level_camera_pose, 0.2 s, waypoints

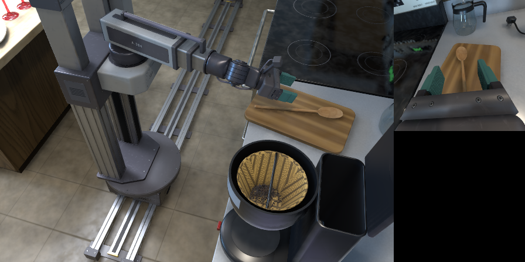R 300 738 804, 95 28 -12, -13 0 -99, 70. Camera 855, 0 76 65, 100 1 0
R575684451595528488487500401070

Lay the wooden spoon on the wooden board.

done
